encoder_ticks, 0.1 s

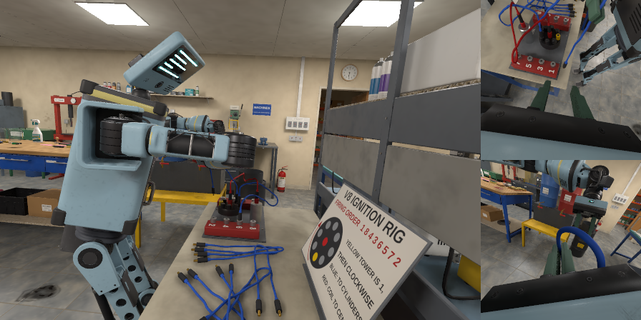R joints 100 18 -102 120 -3 -17 59, 322 180 276, 7 98 -19, 89 3 46, 5. L joints 125 73 -114 101 -46 77 92, 409 324 251, -12 -62 -77, -96 28 -8, 39. Torso joints 493. Base. Camera 169 -977 455, 27 95 -16, 96 -27 5
3187,2250,892,3415,2015,1853,2719,5,3474,2878,756,3192,1529,2927,3097,39,493,0,0,2048

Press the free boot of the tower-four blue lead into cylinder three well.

3191,2249,893,3417,2016,1851,2719,0,3440,2866,703,3215,1542,2844,3024,39,492,0,0,2048
